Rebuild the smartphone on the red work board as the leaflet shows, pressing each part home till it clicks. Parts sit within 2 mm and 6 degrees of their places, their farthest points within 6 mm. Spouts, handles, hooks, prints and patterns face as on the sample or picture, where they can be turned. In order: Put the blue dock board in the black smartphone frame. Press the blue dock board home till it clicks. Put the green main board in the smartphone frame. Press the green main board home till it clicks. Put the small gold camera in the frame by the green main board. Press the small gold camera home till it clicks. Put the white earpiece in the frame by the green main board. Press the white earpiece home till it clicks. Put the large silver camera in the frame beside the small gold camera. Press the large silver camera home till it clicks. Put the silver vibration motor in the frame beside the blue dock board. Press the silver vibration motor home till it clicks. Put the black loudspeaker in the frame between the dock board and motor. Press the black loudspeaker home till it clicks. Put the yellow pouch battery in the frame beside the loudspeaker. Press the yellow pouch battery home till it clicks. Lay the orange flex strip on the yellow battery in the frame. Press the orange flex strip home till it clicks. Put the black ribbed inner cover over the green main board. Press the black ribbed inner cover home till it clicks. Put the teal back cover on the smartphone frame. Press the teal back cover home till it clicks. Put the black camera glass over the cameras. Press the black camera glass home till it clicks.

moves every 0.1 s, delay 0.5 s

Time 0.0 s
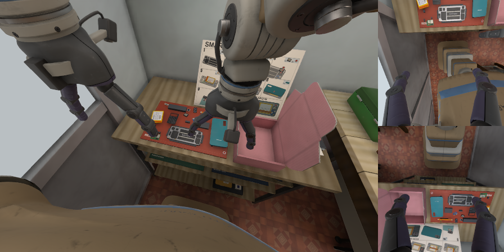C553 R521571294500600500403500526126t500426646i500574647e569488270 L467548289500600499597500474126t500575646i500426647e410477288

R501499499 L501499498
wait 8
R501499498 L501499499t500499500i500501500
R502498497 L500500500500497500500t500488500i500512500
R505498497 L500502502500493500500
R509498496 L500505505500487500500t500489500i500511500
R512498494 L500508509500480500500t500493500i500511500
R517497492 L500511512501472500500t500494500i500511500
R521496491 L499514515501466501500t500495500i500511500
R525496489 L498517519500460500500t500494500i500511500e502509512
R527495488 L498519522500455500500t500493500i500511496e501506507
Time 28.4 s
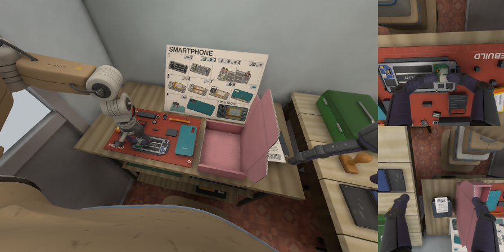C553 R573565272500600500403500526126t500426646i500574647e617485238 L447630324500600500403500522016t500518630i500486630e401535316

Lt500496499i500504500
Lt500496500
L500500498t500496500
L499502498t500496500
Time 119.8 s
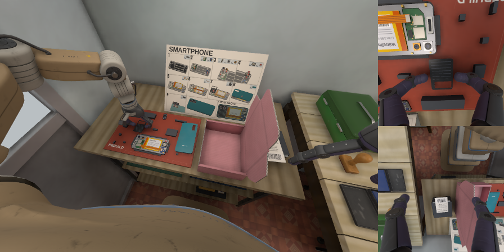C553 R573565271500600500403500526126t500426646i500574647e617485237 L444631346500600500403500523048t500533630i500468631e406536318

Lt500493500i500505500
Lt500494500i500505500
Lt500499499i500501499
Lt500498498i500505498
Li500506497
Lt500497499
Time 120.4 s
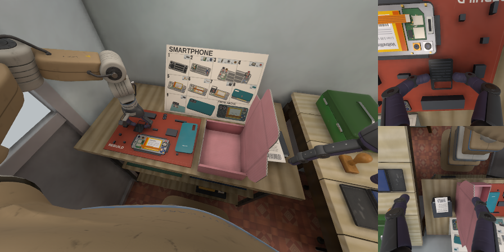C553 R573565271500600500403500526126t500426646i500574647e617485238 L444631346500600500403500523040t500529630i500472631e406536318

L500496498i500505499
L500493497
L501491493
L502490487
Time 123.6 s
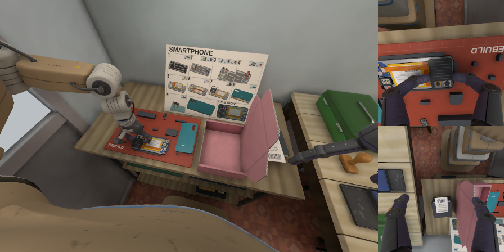C553 R573565272500600500403500526126t500426646i500574647e617485238 L447630326500600500403500526043t500531630i500472630e400536315

Li500501500
hold
hold
Lt500495499i500505499
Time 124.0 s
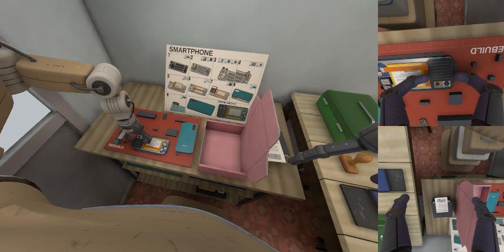C553 R573565271500600500403500526126t500426646i500574647e617485238 L447630326500600500403501526048t500533630i500468631e400536315

Li500505499
hold
Lt500493500i500505500
Li500505500
Li500505500
Li500505500
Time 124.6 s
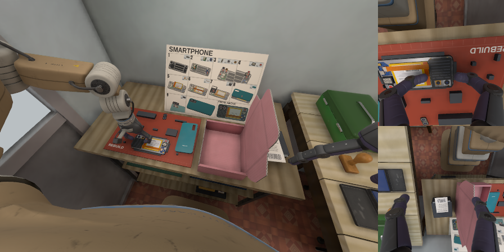C553 R573565272500600500403500526126t500426646i500574647e617485238 L446629326500600500403500525048t500532630i500468631e400535315

Lt500499500i500505500
Lt500498500i500505500
Lt500497500i500505500
Lt500497500i500505500
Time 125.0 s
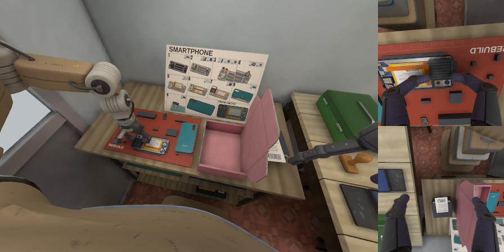C553 R573565272500600500403500526126t500426646i500574647e617485238 L446629326500600500403500526034t500524630i500474630e400535315

Lt500497500i500505500
Lt500497500i500505500
Lt500497500i500505500
Lt500496500i500505500
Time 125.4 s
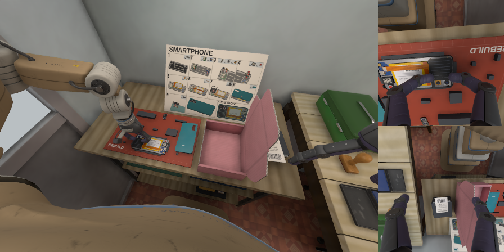C553 R573565272500600500403500526126t500426646i500574647e617485238 L446629326500600500403500526026t500522630i500480630e400535315

Lt500496500i500505500
Lt500496500i500505500
Lt500496500i500505500
Lt500496500i500505500
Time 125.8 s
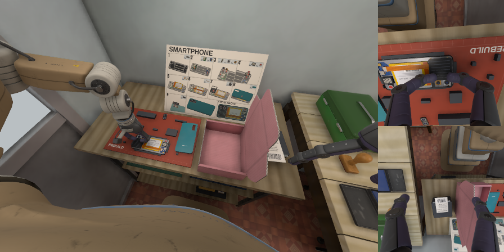C553 R573565272500600500403500526126t500426646i500574647e617485238 L446629326500600500403500526016t500518630i500486630e400535315

Lt500496500
Lt500496500
L500499499t500495500
Lt500500499
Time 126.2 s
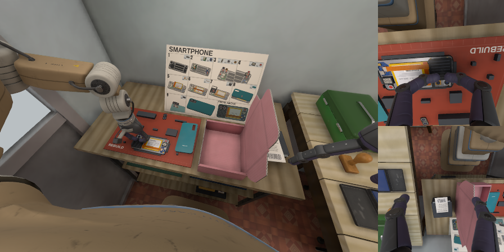C553 R573565272500600500403500526126t500426646i500574647e617485238 L446629326500600500403500525006t500514630i500491631e400535315

Lt500498498i500504497
L500501498t500497497i500507496
L500503498t500493496i500512493
L500505499t500490494i500515490
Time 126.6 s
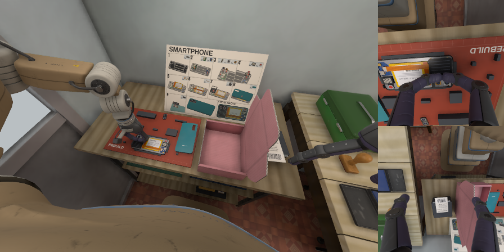C553 R573565272500600500403500526126t500426646i500574647e617485238 L446629326500600500403500526000t500509630i500495631e400535315

L500508499
L500511499i500514492
L500513499t500492496
L500514499
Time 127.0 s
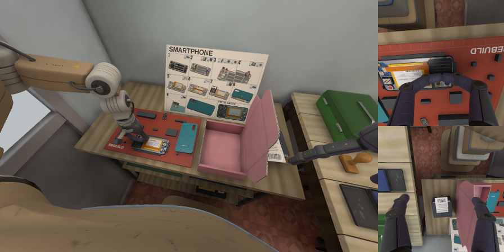C553 R573565272500600500403500526126t500426646i500574647e617485238 L447629326500600500403500525000t500508629i500496630e400536315

hold
Li500513495
hold
hold
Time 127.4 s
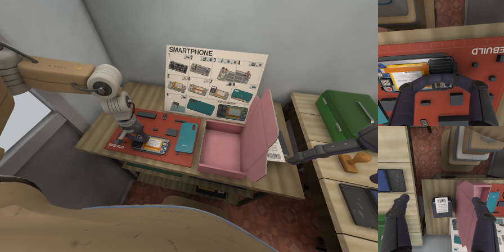C553 R573565272500600500403500526126t500426646i500574647e617486239 L446631327500600500403500525000t500508627i500497627e400537316

L499507499t500492499i500511496
L499501499t500498502i500502501
L499495499t500505503i500492503
L500489499500501500500t500507503i500489503
L506487500500505500500t500506502i500490502
L514489503500509500500
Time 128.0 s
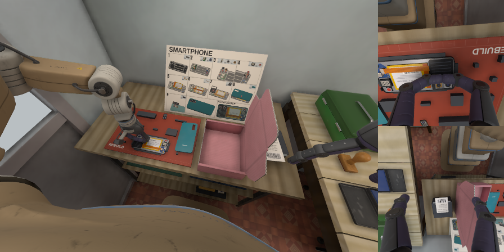C553 R574565272500600500403500526126t500426646i500574647e617486239 L447631327500600500403500526000t500508626i500497626e400537316

L526494509500518499500e525492511
L538497514500527499500e538494515
L548498517501534498500
L555499518501539498500
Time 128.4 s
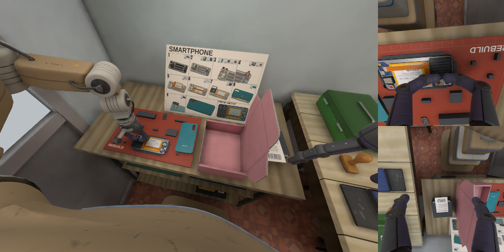C553 R573564272500600500403500526126t500426646i500574647e617485238 L447628326500600500404500527007t500513629i500489630e400536315

L558499520501541498500
L557498520501540497500
L557498520502541497500
L555498520503540497500
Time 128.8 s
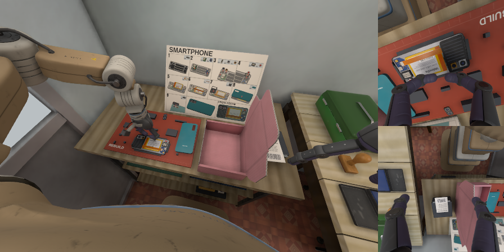C553 R574565272500600500403500526126t500426646i500574647e617486238 L460627331501600499417502555014t500515630i500485631e410533319

L551498519503537497500
L542498516502531497500
L530498511502523498500
L519497507502514498500
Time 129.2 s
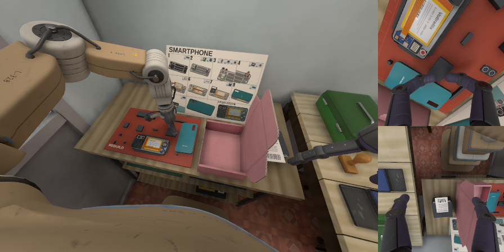C553 R573565271500600500403500526126t500426646i500574647e617485238 L484627339504600498462504592014t500515630i500485631e433533323

L507498503502506499500
hold
L498499499
L499499499500500500500
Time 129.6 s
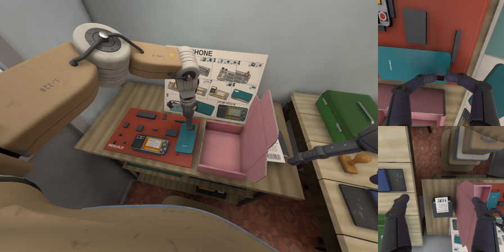C553 R573565271500600500403500526126t500426646i500574647e616485238 L505626347507600497512502599014t500515630i500485631e457533319

hold
hold
hold
hold
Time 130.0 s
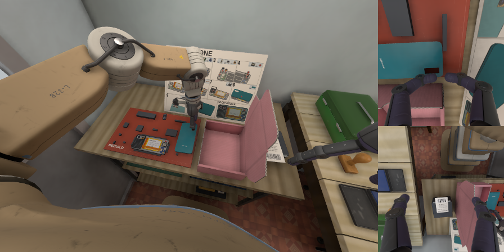C553 R573565271500600500403500526126t500426646i500574647e616485238 L508626348507600498521500598014t500515630i500485631e464534316

L497498498
L496498498
hold
hold
L498499499
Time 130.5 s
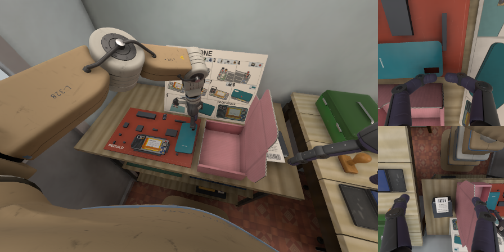C553 R573565271500600500403500526126t500426646i500574647e616486238 L509626348507600498521501598014t500515630i500485631e465534316

hold
L498501498
L499506498
L499510499
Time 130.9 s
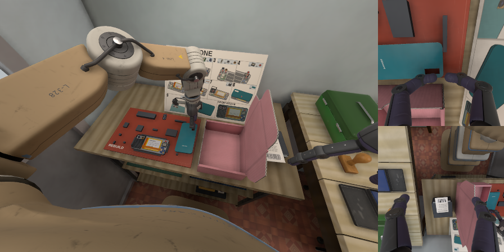C553 R573565271500600500403500526126t500426646i500574647e617485238 L508626348507600498521501598014t500515630i500485631e464534316

L499510499
L498507499
L498503498500500500500
hold
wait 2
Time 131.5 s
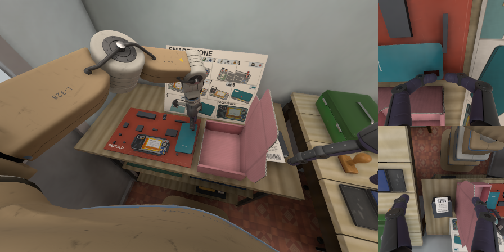C553 R573565271500600500403500526126t500426646i500574647e617486238 L508629348507600498521501598014t500515630i500485631e465536316

hold
hold
hold
hold
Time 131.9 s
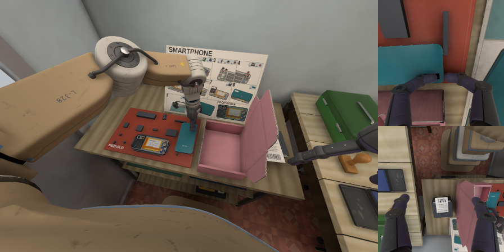C553 R573565271500600500403500526126t500426646i500574647e617485238 L508631348507600498521501598014t500515630i500485631e465538316

L499498499t500494500i500505500
hold
Lt500495500i500505500
Lt500496500i500505500
Lt500497500i500505500
Lt500501499i500502499
Lt500499497i500505496
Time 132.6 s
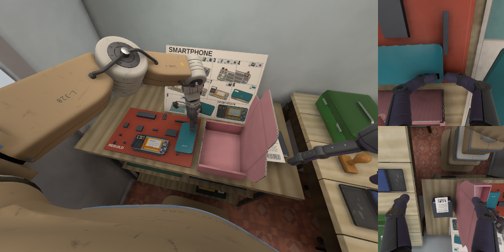C553 R573565271500600500403500526126t500426646i500574647e617485238 L508631348507600498521501598009t500512630i500487631e465538315

Lt500497496i500506495
Li500504497
Lt500496498i500504498
Li500505498
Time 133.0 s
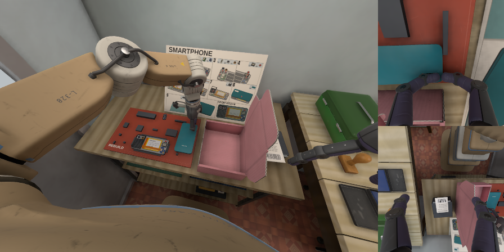C553 R573565271500600500403500526126t500426646i500574647e617485238 L508631348507600498521501598002t500509631i500491632e465538315

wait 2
L498489498
L498478498
L498471499t500495497i500506496
L497470498500499500500t500497498i500505497
L492475497499495501500
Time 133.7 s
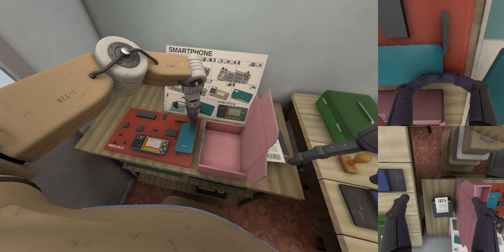C553 R573565271500600500403500526126t500426646i500574647e617485238 L508631348507600498521501598002t500510630i500491630e465538315

L484482495499490501500e484484505
L471490491499482501500
L457496488498473501500
L446498486498465502500
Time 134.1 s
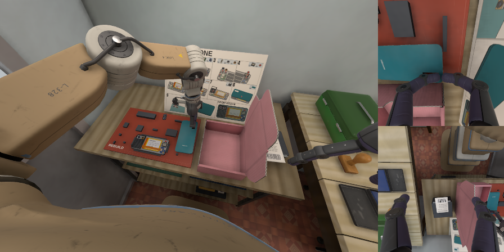C553 R573565271500600500403500526126t500426646i500574647e617485238 L508624348507600498521501598002t500509630i500491631e463532316

L440499484498460503500
L439499484498459503500e443499501
L438500483498459502500e446496495
L439500483499459502500e446499491
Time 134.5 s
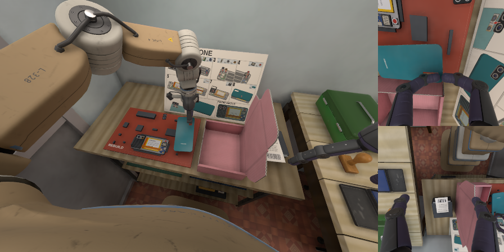C553 R573565271500600500403500526126t500426646i500574647e616485238 L502616346506600498506501600002t500509629i500491631e454525319

L439499483499459503500i500506496e449498487
L444499485499462502500e455494484
L452499487499468502500
L467499490499477502500
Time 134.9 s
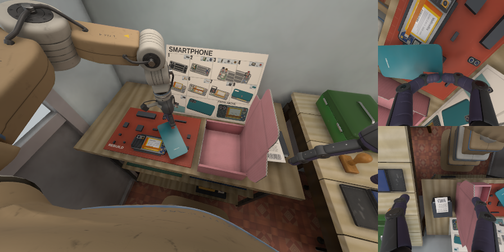C553 R573565271500600500403500526126t500426646i500574647e617485237 L477615341504600500451502587002t500509629i500491631e429525322

L479499493499485501500
L491499497
L498499499500499501500
L500498499500500501500t500498500i500507495
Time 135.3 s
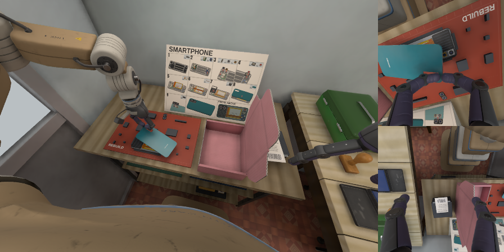C553 R573565271500600500403500526126t500426646i500574647e617485237 L452616335501600501411501545002t500509629i500491631e406523317

hold
L500501499499500497500
L499515500495500485500
L496529501491500474500
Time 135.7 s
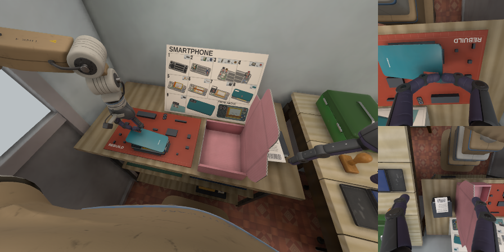C553 R574565272500600500403500526126t500426646i500574647e617485238 L442616332500600500403500523002t500509629i500491631e398524313

L494529502494500480500
L496522501498500491500
L501513499
L502506499
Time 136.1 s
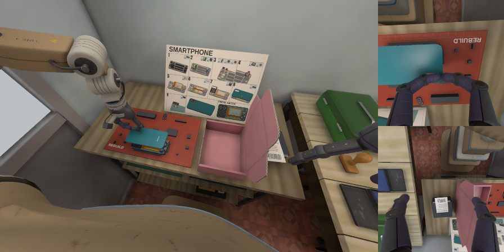C553 R573565272500600500403500526126t500426646i500574647e617485238 L442616332501600499403501523002t500510630i500492630e397524313

L501502499
L501500498
L501499498501500502500
L501498499501500503500
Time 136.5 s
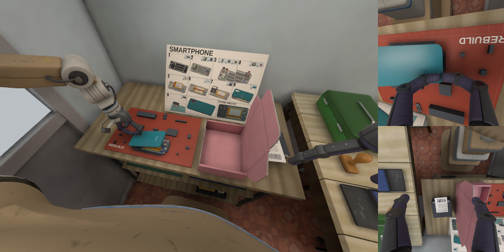C553 R574564272500600500403500526126t500426646i500574647e618485238 L442627333526596490406527521002t500510630i500492631e388534307

L500498498501500503500
L500498497502500501500
hold
hold
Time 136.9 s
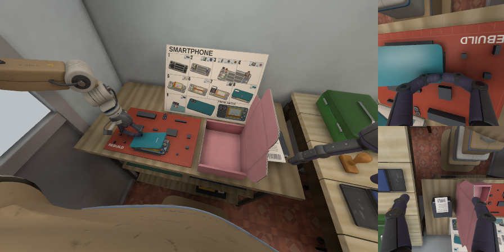C553 R573565272500600500403500526126t500426646i500574647e617485238 L442630333526596490406528521002t500510630i500492630e388535307

hold
hold
hold
hold
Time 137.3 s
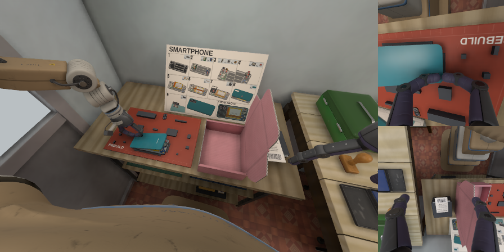C553 R573565272500600500403500526126t500426646i500574647e617485238 L442630332523597492405524522002t500510630i500492630e388535308

L502499499
hold
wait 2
Lt500498499i500503498
Lt500501500i500501500
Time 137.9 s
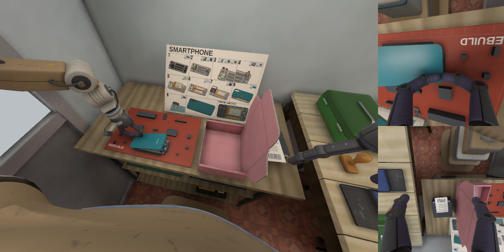C553 R573565272500600500403500526126t500426646i500574647e617485238 L442629332523597493405524522002t500510630i500492630e388535308

Lt500502500i500498500
Lt500505500i500495500
Lt500509500i500490500
Lt500507500i500490500
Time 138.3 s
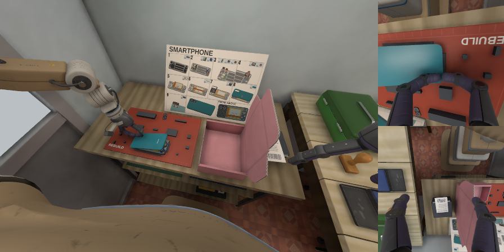C553 R574565272500600500403500526126t500426646i500574647e617485238 L442630332523597493405524522002t500510630i500492630e389535308

Li500494500
Li500498500
hold
hold
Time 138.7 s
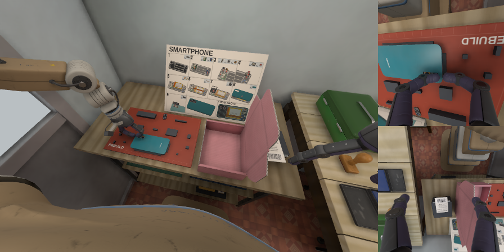C553 R573565272500600500403500526126t500426646i500574647e617485238 L442630332523597493405524522008t500513630i500489631e388535308

L500496499
L500493499
L501493499
hold
hold
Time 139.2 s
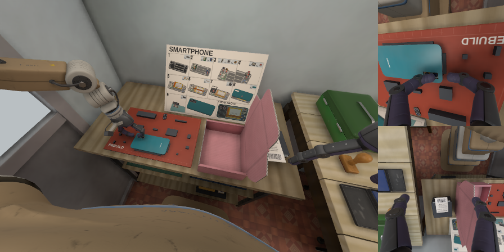C553 R573565272500600500403500526126t500426646i500574647e617485238 L442630332523597493405524522021t500519630i500481631e388535308

hold
L505499496501500502500t500494500i500505500
L512499493501500504500
Re500500501 L520499489502500507500i500505500e523495516
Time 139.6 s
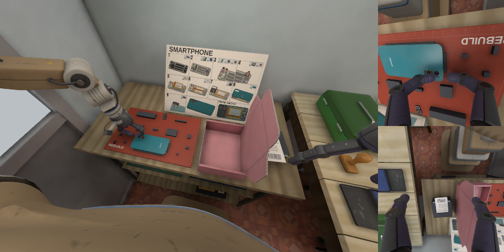C553 R573565272500600500403500526126t500426646i500574647e617485238 L442628332523597493405524522021t500519630i500481631e388534308

L526499486503500510500t500497500i500505500
L529499484504500511500t500497500i500505500
L528500484503500510500i500505500
L523500487503500508500t500496500i500505500
L516500490502500506500t500496500i500505500
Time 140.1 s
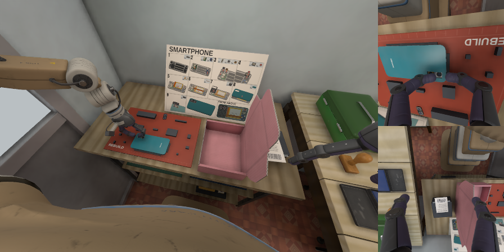C553 R574564272500600500403500526126t500426646i500574647e617485238 L445628331520598493405521522014t500515630i500485631e390534309

L508501494t500496500i500505500
L502504498500500501500t500500499i500501499
L499507499t500497498i500505497
L499510499t500494496i500510494
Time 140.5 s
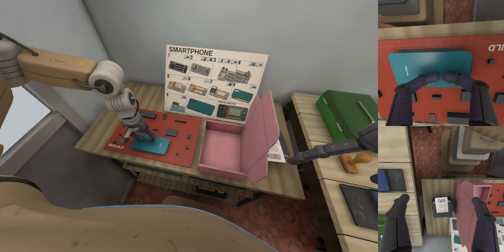C553 R573565272500600500403500526126t500426646i500574647e617485238 L455628325506600498403506523005t500511630i500490631e405532318

L499512499t500491495i500515492
L499513499i500514493
L498512499t500492498i500513495
hold
